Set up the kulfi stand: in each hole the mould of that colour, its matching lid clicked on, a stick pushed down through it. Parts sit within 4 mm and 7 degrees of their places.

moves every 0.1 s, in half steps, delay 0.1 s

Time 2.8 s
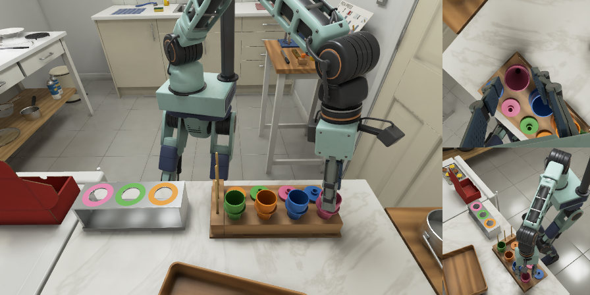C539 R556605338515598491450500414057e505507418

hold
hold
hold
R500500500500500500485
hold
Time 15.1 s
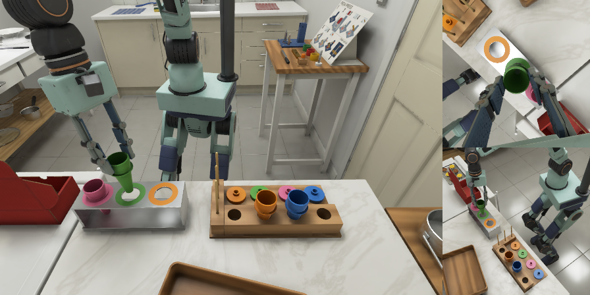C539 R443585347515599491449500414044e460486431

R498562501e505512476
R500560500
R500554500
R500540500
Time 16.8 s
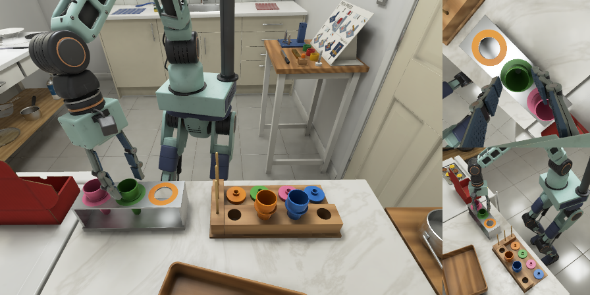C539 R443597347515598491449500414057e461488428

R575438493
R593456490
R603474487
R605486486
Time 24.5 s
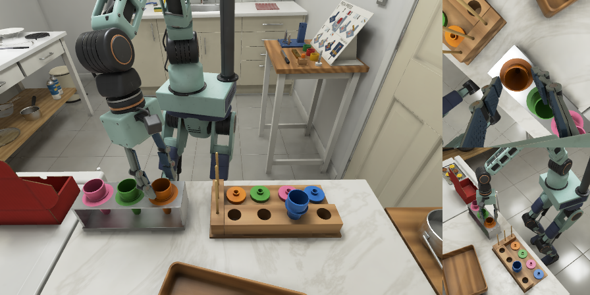C539 R462597347515598491450500414057e466487430

R547428522504490505500
R571444534504488505500
R586468541504486505500
R590488543502486503500
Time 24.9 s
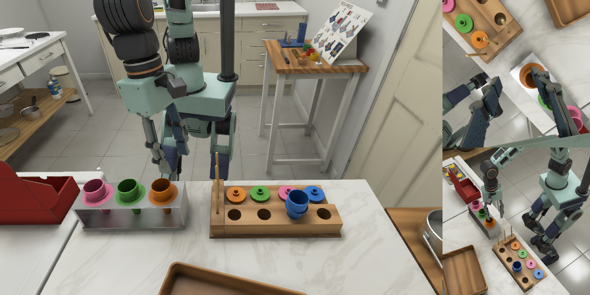C539 R476585354512599494457500410057e470482440

R596498541502488503500
R598502537504488505500
R600504527504488505500
R602502519502486503500
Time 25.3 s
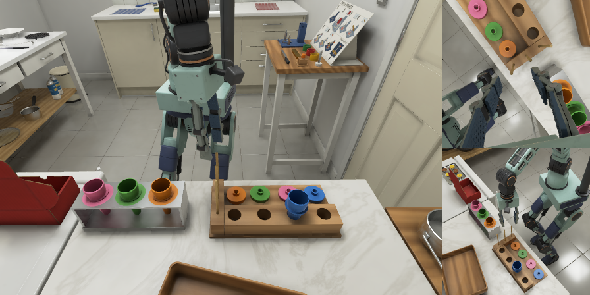C539 R497585362509600497466500406057e474481444

R604502512501486504500
R604504502501488504500e544514479
R605506493502488503500e551520471
R602516489502488503500
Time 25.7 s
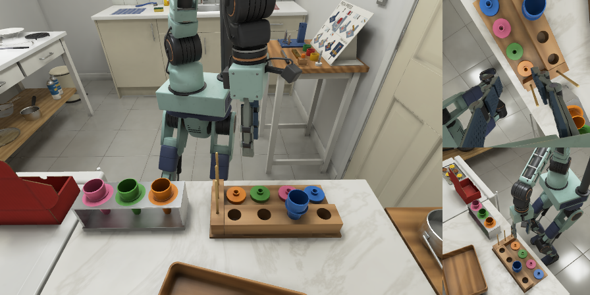C539 R517586363506600498474500403057e480483441

R593530487501488504500
R580552487500488503500
R566572491500486503500
R545588493500486503500
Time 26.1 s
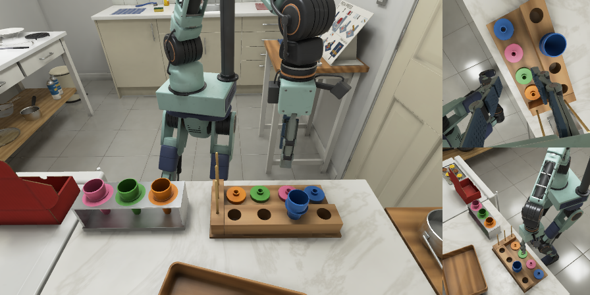C539 R537594361502600500484500401057e492490433

R528594494500488503500
R512582496
R504562499
R500532500
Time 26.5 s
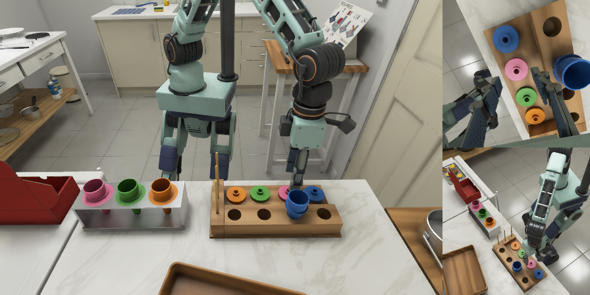C539 R542613360500600500490500400057e500498425

R500508500500500500500
R500498500
hold
R500502500500500500475
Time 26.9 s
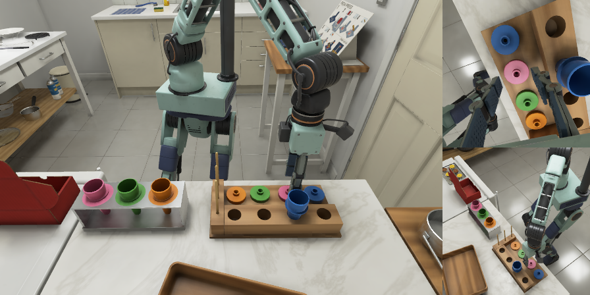C539 R542615360500600500490500400057e501500423

R497516500
R497532500
R497536500
R500530500
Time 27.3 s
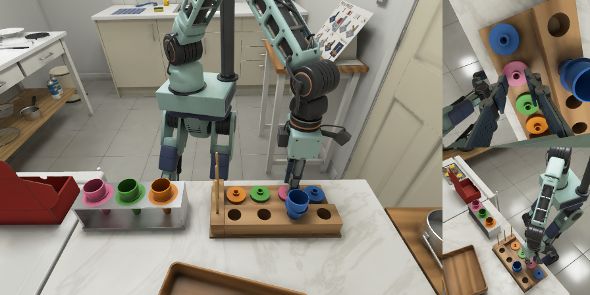C539 R542620360500600500490500400032e501501422

R500516500
hold
R500500500
hold
R500500500500500500480
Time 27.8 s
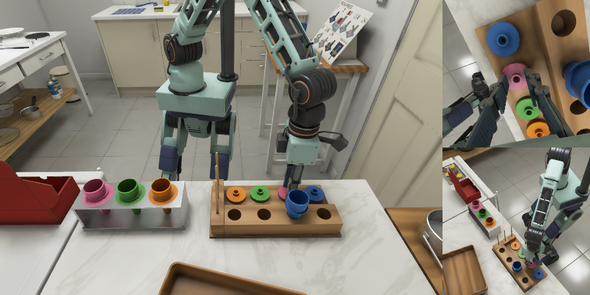C539 R542623360500600500490500400032e502503421

hold
hold
hold
hold
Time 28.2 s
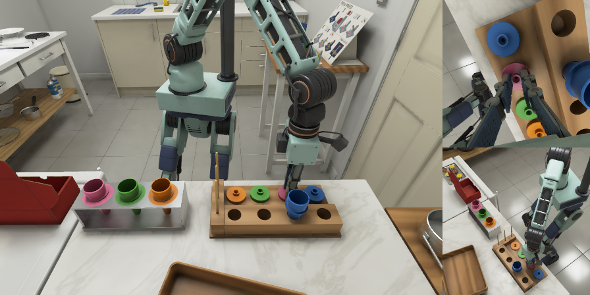C539 R542623360500600500490500400017e502503421

hold
R500496500500500500494
R500472500
R497442500e491478524
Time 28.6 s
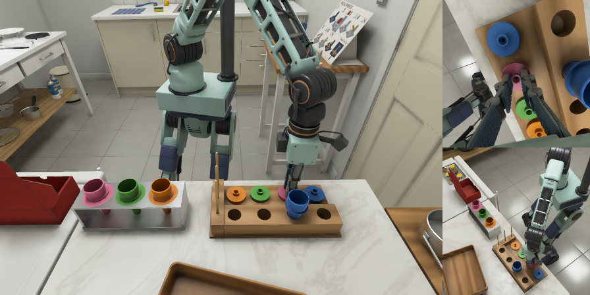C539 R542621360500600500490500400017e501502422

R490412500
R482398499
R468394497
R455402497
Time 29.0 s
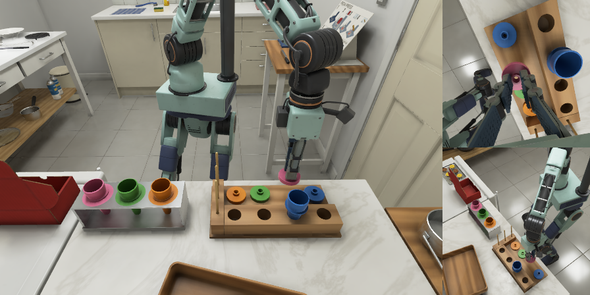C539 R539603360500600500490500400017e498496427

R438414494
R421428492
R404448489
R396468488
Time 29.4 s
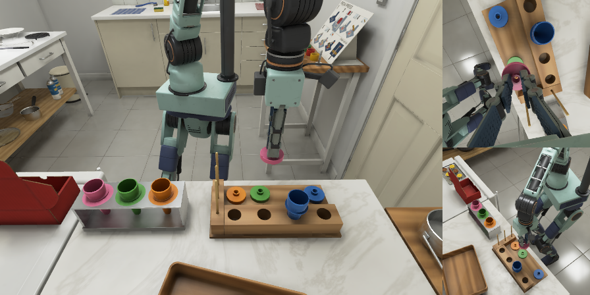C539 R524585358501600500490500400017e488489433

R390486487
R390498487
R389504489
R389504489
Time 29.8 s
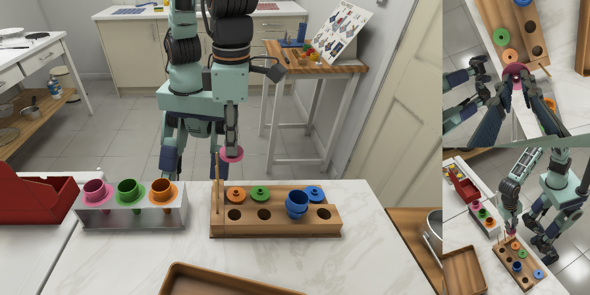C539 R497582355501600500490500400017e477484437

R390504487e478496501
R389504489
R390504487
R388504487500500503500
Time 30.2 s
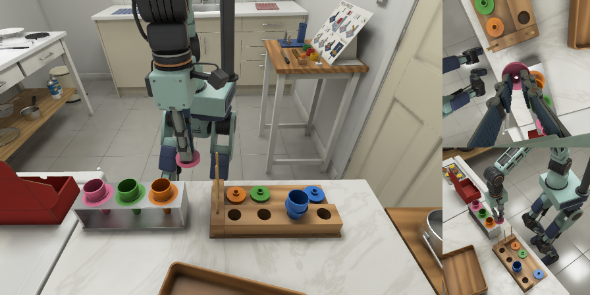C539 R473583352501600500490500400017e471484436

R388506487
R390504487
R389506489
R392510489
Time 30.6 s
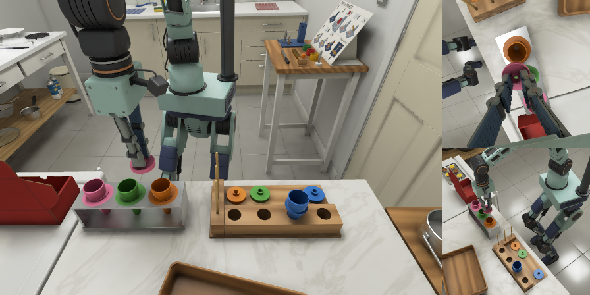C539 R451584350500600500491500400017e466485433

R390516487
R396520488
R418528491
R446532495
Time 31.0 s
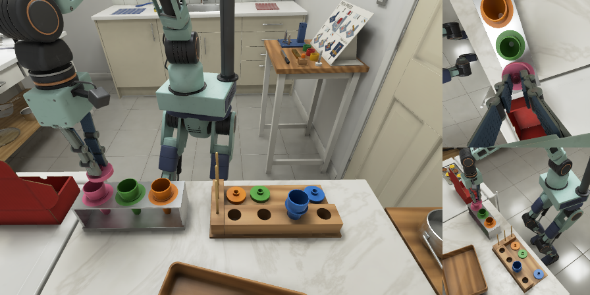C539 R427589347501600500491500400017e456490425

R475520496
hold
hold
R501500502
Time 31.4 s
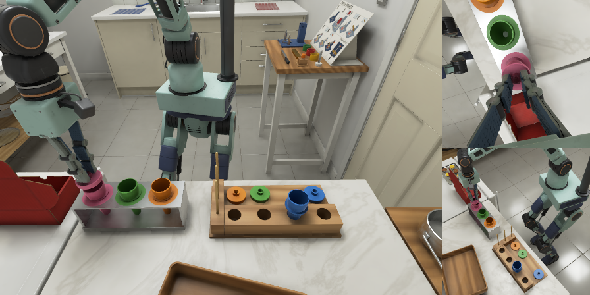C539 R423591347500600500491500400017e455491423

R501502502
R503512500
R504520499
R503524498
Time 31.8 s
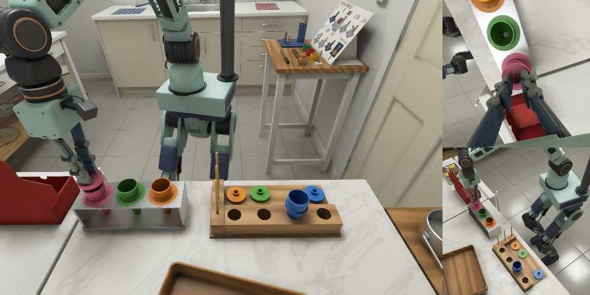C539 R424594347500600500491500400017e455492423

R502522499e507506490
R501520502
R500518500
R500518500
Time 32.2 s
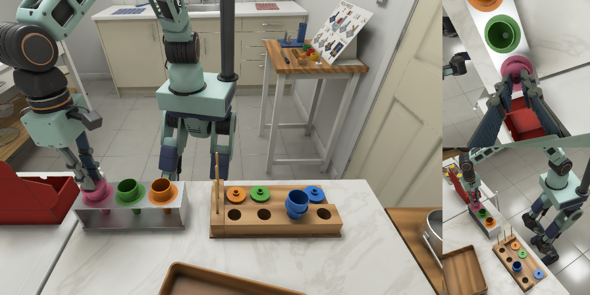C539 R424598347500600500491500400016e456493421

R500522500
R502530499
R502534499
hold
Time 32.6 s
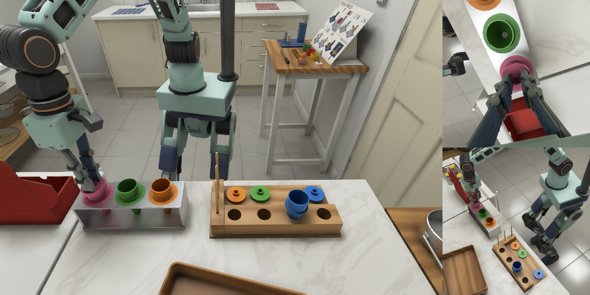C539 R424599347500600499490499400016e456493420

hold
R502524499
R502514499
R502506499
R503500500
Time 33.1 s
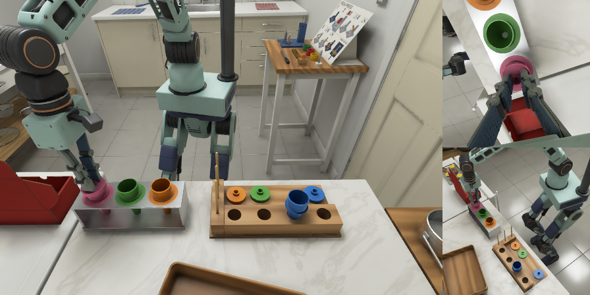C539 R424599347500600500490500400016e456493421

R503498500
hold
hold
hold
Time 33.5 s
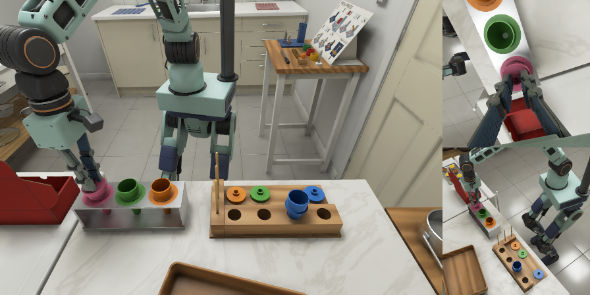C539 R424598347500600500491500400016e456493421

R499500498500500500515
hold
R500500500
hold
hold
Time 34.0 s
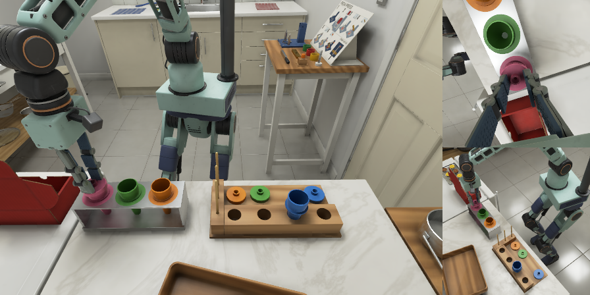C539 R424598347500600500491500400031e456493421

hold
R501486502
R506462501
R525446504
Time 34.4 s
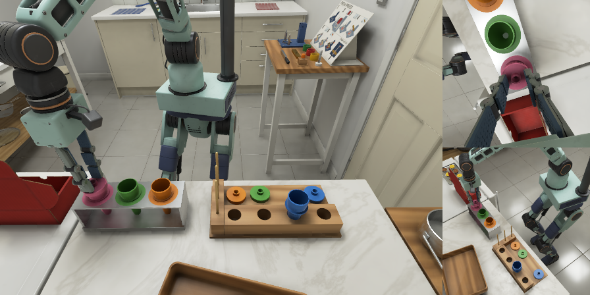C539 R424596347500600500491500400032e456492422

R556442508
R583452510
R597468512
R602484513
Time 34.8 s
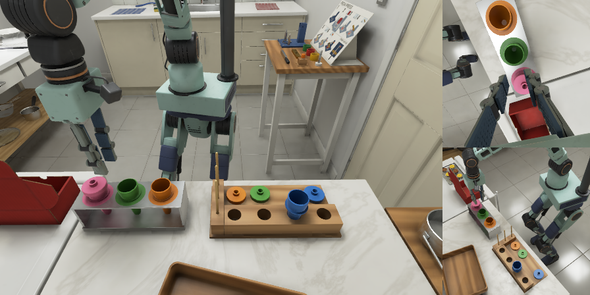C539 R441584349500600500491500400032e462486430

R604492515
R604496515
R602498513
R602500513
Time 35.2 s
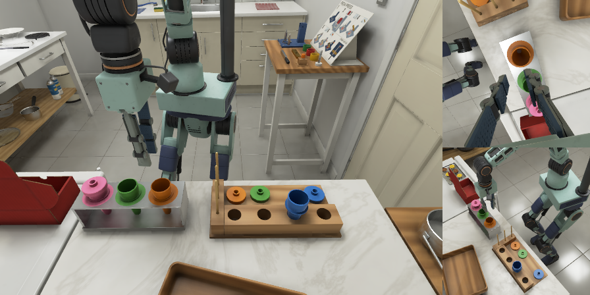C539 R463583352499600500491500400031e468484436

R605500513
R605502513
R604502515e532500506
R601504514e532502503
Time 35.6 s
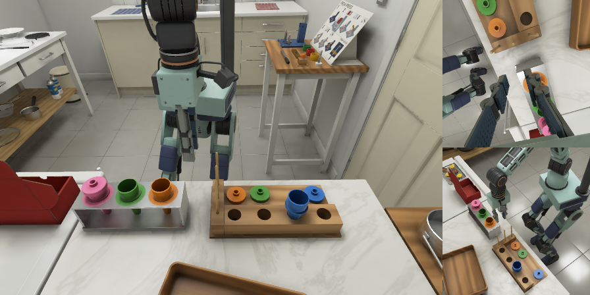C539 R486583355499600500490500400031e474483438

R605510513e532506499
R600520513e531508492
R597534512e533512488
R587550509e534516482
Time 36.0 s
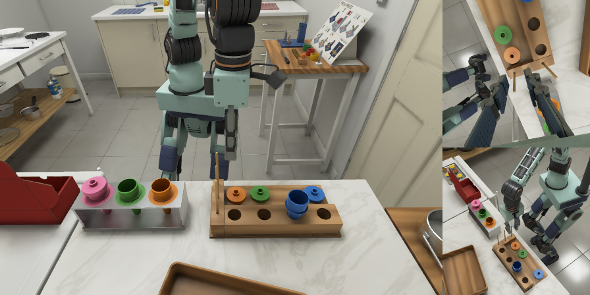C539 R506586358499600500491500400031e480485437

R574568509e535520476
R559582508e534524472
R541592504e530528470
R524586502e526526471
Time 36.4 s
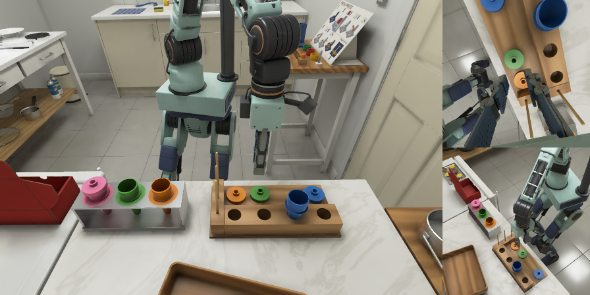C539 R522605360499600500491500400032e490491430

R511570502e518520477
R503546500499500498500e509512486
hold
R500502500
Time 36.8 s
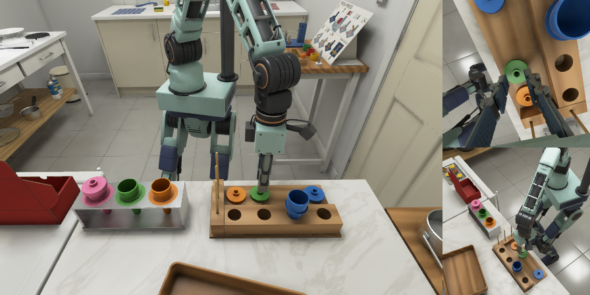C539 R523616361499600500491500400031e493494426

hold
hold
R499516498
R497532500
R499536498
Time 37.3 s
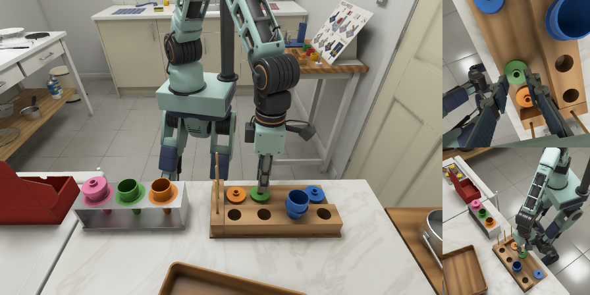C539 R523618360500600500490500400031e493496424

R500528500
R500516500
hold
hold
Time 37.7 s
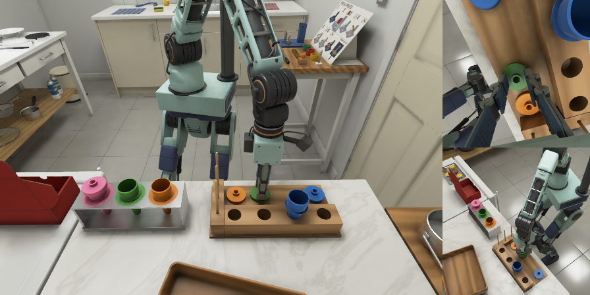C539 R523623360500600500490500400032e494497422

hold
R500500500500500500480
hold
hold
hold
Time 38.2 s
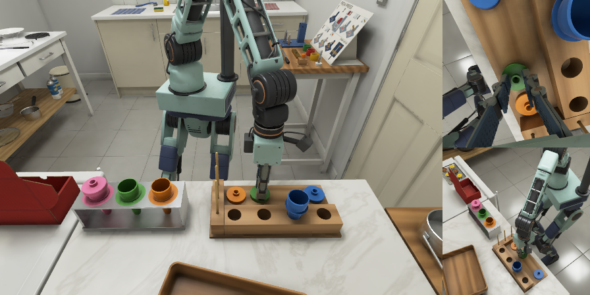C539 R523623360500600500490500400019e494497422

hold
hold
R498486501500500500493
R498458501500500500504
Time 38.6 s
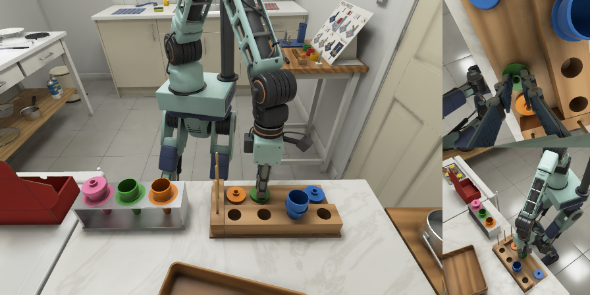C539 R523623360500600500490500400017e494497422

R496428501
R489406498
R479396496
R468396494
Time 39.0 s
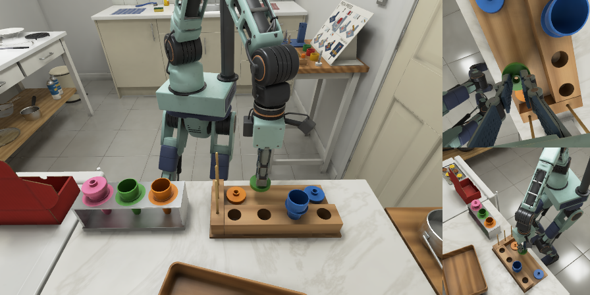C539 R521606360500600500491500400017e488490430

R452404493
R436418491
R419436486
R405456484
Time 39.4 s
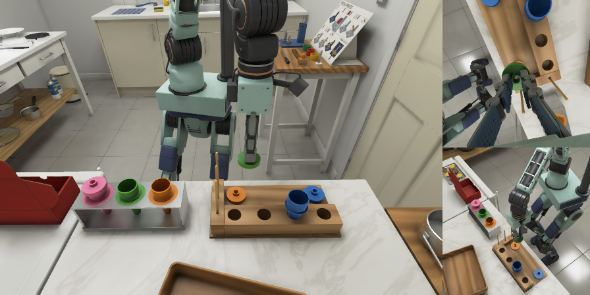C539 R509586358500600500491500400017e480485437

R397478483
R393498481e477498500
R393510481e481500492
R394514482
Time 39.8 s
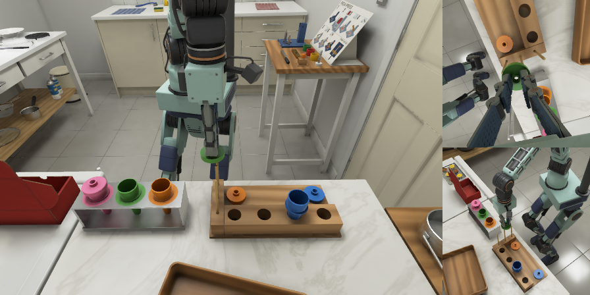C539 R487582354500600500491500400017e474484437

R394516482
R394516482
R393518481
R394522482
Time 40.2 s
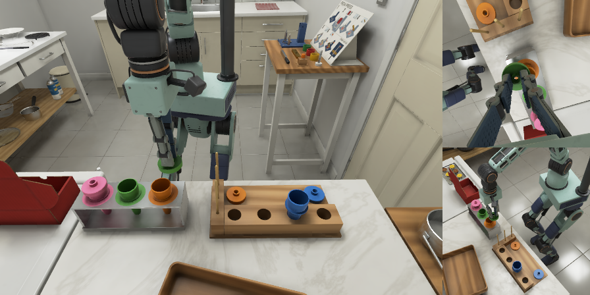C539 R466585350500600500491500400017e469485433

R408524484
R428524487
R454518492
R482510499
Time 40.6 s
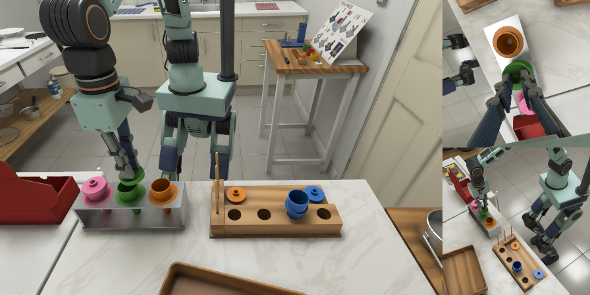C539 R445591347501600500490500400017e463488427

hold
hold
hold
R499512498
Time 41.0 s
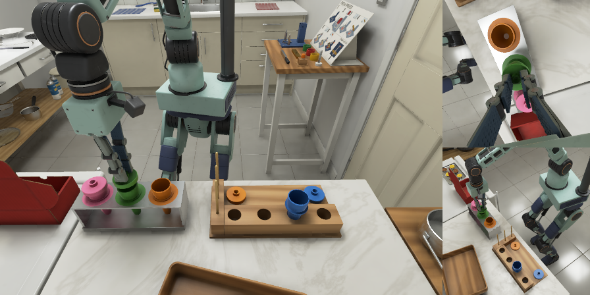C539 R444591347500600500491500400017e463488427

R499522498
R499526498
R500522500
R500518500
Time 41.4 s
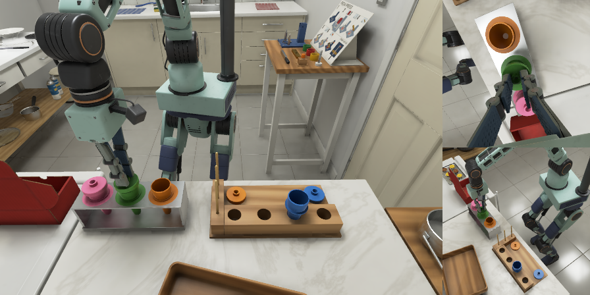C539 R444596346500600500491500400017e462490425

R500516500
R500518500
R500524500
R500530500
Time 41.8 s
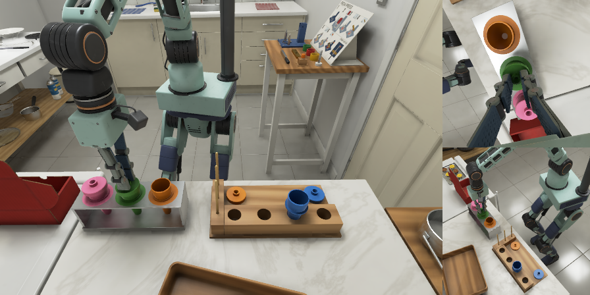C539 R444598346500600499491499400017e462490424

R500536500
hold
hold
R500524500
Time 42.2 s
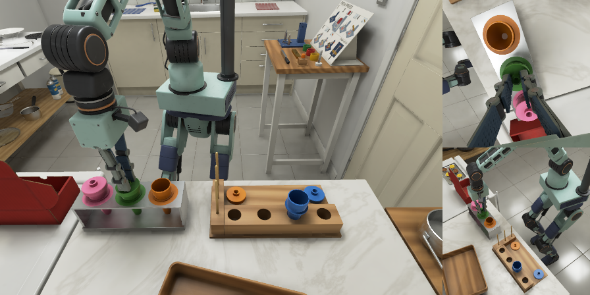C539 R444598346500600499490499400017e462490423

R500514500
R500506500
R500500500
R500498500
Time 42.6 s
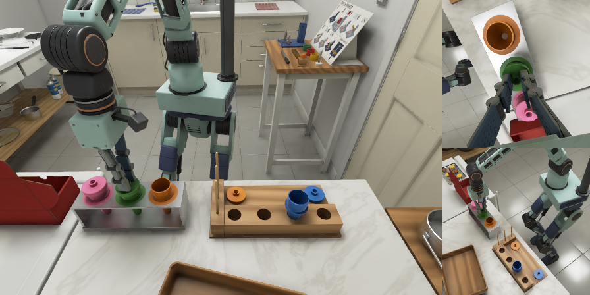C539 R444598346500600500490500400017e462490424

hold
hold
hold
R500500500500500500514
hold
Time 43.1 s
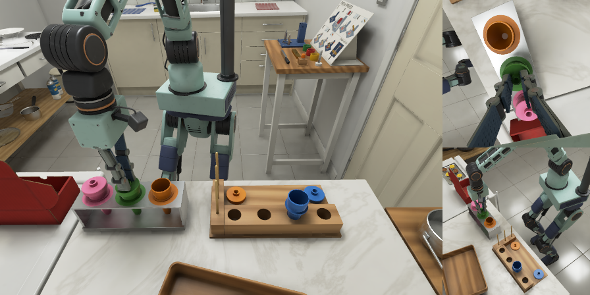C539 R444598346500600500491500400017e462490424

hold
hold
hold
hold
